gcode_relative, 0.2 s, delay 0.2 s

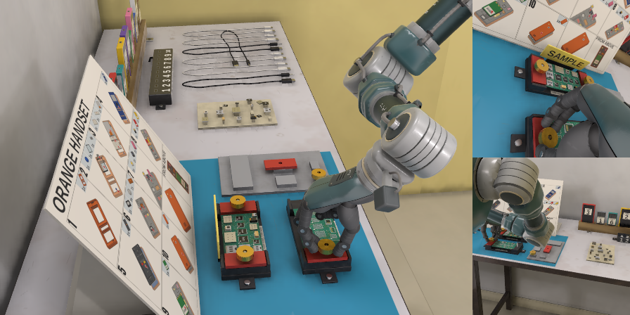R 449 116 46, 0 1 -100, 88 -48 0, 21, tips 16 28 124, 24 63 125, 6 65 124, -10 42 56, -22 41 51. Base. Camera 631 740 616, -7 -84 -54, -100 9 -2

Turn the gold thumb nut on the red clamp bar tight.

G91 G1 X-1.2 Y-0.8 Z0.0 A-0.2 B-0.1 C25.4 S27.7
M100 (thumb) 0.3 -1.2 -0.9
